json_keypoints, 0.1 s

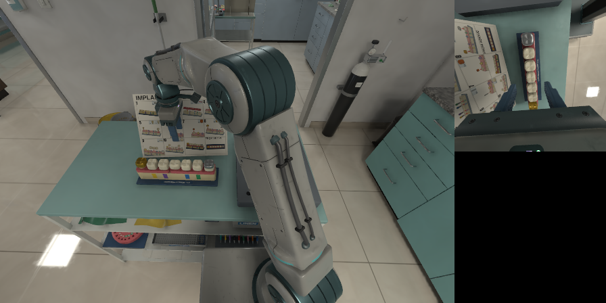R 504 317 277, -2 0 -100, -100 4 1, 54. Base. Camera 2 149 735, 66 -1 -75, -2 -100 0
{"arm": {"points": [505.6, 318.0, 397.0, 540.9, 315.9, 276.5, 466.7, 318.9, 277.6]}, "base": [0.0, 0.0, 0.000]}

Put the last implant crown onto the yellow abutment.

{"done": true}
